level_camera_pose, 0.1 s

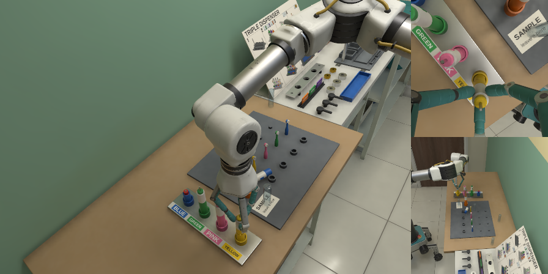R 9 651 402, 0 100 1, 94 0 -33, 16, tips 0 -13 199, 13 8 199, -13 8 199. Base. Camera 1610, -8 67 74, 99 11 0
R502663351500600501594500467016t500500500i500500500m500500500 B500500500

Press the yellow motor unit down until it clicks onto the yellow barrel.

R502666350500600501594500467040t500531486i461477478m540477477
